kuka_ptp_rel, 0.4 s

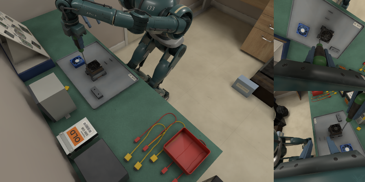R joints 120 51 -99 107 -41 62 -40, 414 -78 231, 0 70 -71, 100 0 1, 47. L joints 112 -2 -91 40 106 -105 -123, 559 15 221, 1 -1 -100, -23 97 -1, 29. Torso joints 247. Base. Camera 769 726 778, -36 -45 -82, -77 64 -1

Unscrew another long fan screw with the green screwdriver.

R: PTP_REL {A1 -0.07, A2 0.01, A3 -0.05, A4 0.06, A5 -0.06, A6 -0.09, A7 -0.03}
L: PTP_REL {A1 0.80, A2 -0.44, A3 -2.49, A4 -0.44, A5 1.97, A6 0.44, A7 20.87}
L: GRIP(0.3)
